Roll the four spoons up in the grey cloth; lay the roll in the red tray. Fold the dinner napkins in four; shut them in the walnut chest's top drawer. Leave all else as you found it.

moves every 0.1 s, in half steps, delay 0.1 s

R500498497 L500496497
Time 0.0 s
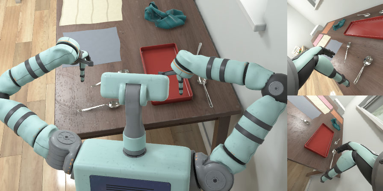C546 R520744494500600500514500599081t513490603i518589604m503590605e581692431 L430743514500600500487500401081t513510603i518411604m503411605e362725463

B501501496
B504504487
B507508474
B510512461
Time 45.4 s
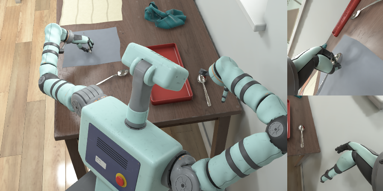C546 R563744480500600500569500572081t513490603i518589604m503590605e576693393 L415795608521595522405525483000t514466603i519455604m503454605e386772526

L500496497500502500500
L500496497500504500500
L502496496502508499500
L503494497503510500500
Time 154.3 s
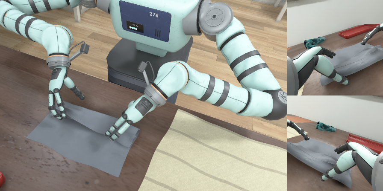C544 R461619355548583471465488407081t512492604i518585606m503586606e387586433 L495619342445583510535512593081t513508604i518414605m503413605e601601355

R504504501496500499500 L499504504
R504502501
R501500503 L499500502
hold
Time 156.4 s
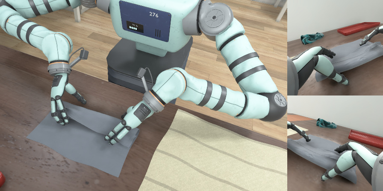C544 R461625356552582474464493407081t512492604i518585606m503586606e387589434 L494624343444582515535507593081t513508604i518414605m503413605e601603357

Rt500506501i500498500m500496500 Lt500493500i500504500m500504500
Rt500506500i500498499 Li500504500m500504500
Rt500504500i500501499m500496500 Lt500494500i500505500m500505500
Rt500503500m500496500 Lt500494500i500505500m500505500
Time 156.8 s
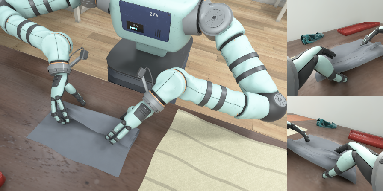C544 R461625356552582474464493407071t513498605i517579607m503583606e387589434 L494624343444582515535507593071t513501604i518418605m503417605e601603357

Rt500504500m500496500 Lt500493500i500505500m500505500
Ri500508498m500496500 Lt500494500i500504500m500505500
Rt500503500m500496500 Lt500494500i500505500m500505500
Rt500503500m500495500 Lt500494500i500505500m500505500
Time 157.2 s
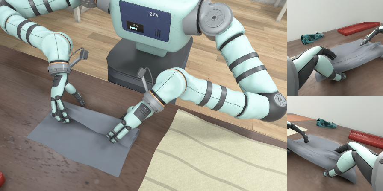C544 R461625356552582474464493407066t513502605i517583606m503578606e387589434 L494624343444582515535507593058t513494604i518424605m503423605e601603357

Rt500503500m500495500 Lt500495500i500505500m500505500
Rt500503500m500495500 Lt500495500i500505500m500505500
Rt500503500m500495500 Lt500496500i500505500m500505500
Rt500503500m500495500 Lt500496500i500505500m500505500
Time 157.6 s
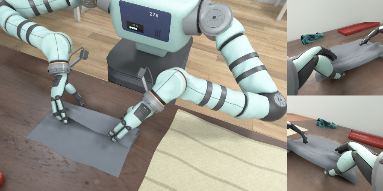C544 R461625356552582474464493407062t513505605i517587605m504572606e387589434 L494624343444582515535507593046t513488604i518430605m503429605e601603357

Rt500503500m500495500 Lt500497500i500505500m500505500
Rt500503500m500494500 Lt500497500i500505500m500505500
Rt500503500m500494500 Lt500497500i500505500m500505500
Rt500503500m500494500 Lt500497500i500505500m500505500
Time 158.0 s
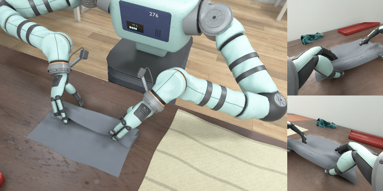C544 R461625356552582474464493407056t513508605i517587605m504566606e387589434 L494624343444582515535507593037t513485604i518436605m503434605e601603357

Rt500503500m500494500 Lt500496500i500505500m500505500
Rt500503500m500494500 Lt500496500i500505500m500506500
Rt500503500m500500499 Lt500496500i500505500m500506500
Rm500500499 Lt500495500i500506500m500506500
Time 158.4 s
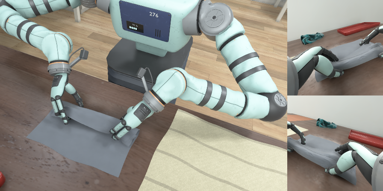C544 R461624355552582474464493407052t513510605i517587605m503562606e387589434 L494624343444582515535507593030t513483605i518442605m503439606e601603357

Li500506500m500507499
Rt499503500 Lt500494500i500506500m500507499
Rt499503500 Lt500498500i500506500m500502499
Li500506500
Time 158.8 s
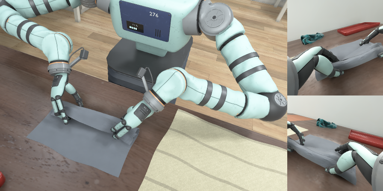C544 R461624356552582474464493407051t513511605i517587605m503563606e387589434 L494624343444582515535508593026t513483605i518448606m504442606e601603357

Rt500503500 Lt500498499i500507499
Li500507499
Rm500499500 Li500507499
Rt499499499 Li500506499
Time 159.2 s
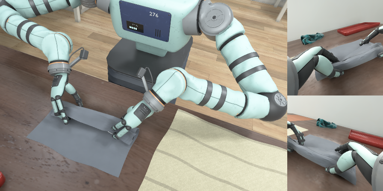C544 R461624356552582474464493407051t513512605i517587605m503564606e387589434 L494624343444582515535508593024t513484605i518454606m504442606e601603357

Rt500503499i500497501m500497499 Li500507499
Rt500508499i500494502m500496499 Lt500497500i500504499
Rt500511499i500493502m500495499 Lt500492499i499504498m500503499
Rm500495499 Lt501487498i498506498m500505499
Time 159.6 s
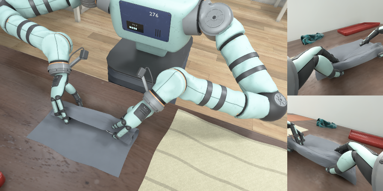C544 R461625356552582474464493407048t513513604i517583606m503564606e387589434 L494624343444582515535508593022t513484605i519458605m504442606e601603356

Ri500496501 Lt501485497i498508497m500505499
Rm500494498
Rm500493498 Lt501486497m500505499
Rt500508499i500499500 L500502500t501486497i500507497
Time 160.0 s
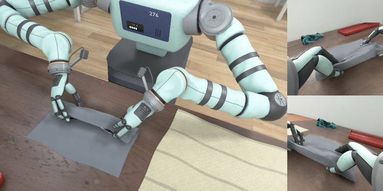C544 R461624356552582474464493407043t513516604i517579607m503564606e387589434 L494624343444582514535508593018t513482605i517460605m504443605e601603357

hold
Lt501485497m500505499
Rt500509499
Ri500499500m500493499
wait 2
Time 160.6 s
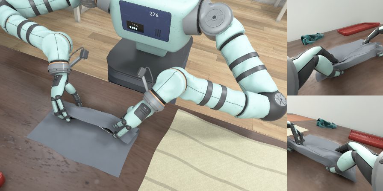C544 R461624356552582474464493407042t513516605i517577607m503564605e387589434 L494624343444582514535508593018t513483605i518461604m504444606e601603357

Rt500509498m501492498
hold
hold
hold
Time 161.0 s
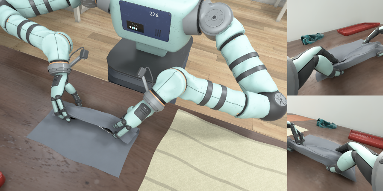C544 R461624356552582474464493407040t514517604i517576607m504563606e387589434 L494624343444582514535508593018t513483605i518461604m504444606e601603357

hold
Ri500499500
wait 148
R501498498t499504499i500500499m500496499
R500498496497500501500t499495501m500504500
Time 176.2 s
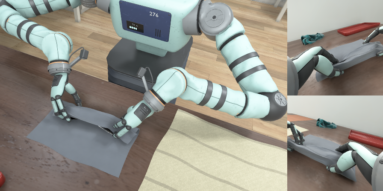C544 R461624356552582474464493407040t514517604i517575607m504563606e387589434 L494624343444582514535508593018t513483605i518461604m504444606e601603357

R500496496495500502500t499488500i500500498m500511499
R497496497495500502500t499486501m500513500
R497496497495500502500t500488499m500511499
R497496497t500494500m500504500
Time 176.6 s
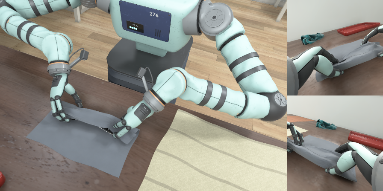C544 R461624354551582472464490407053t513508605i517575606m504572605e388590434 L494624343444582514535508593018t513483605i518461604m504444606e601603357

R499496497496500500500t500499500
R499496497
R500498500497500501500t500501500
R501496503495500502500
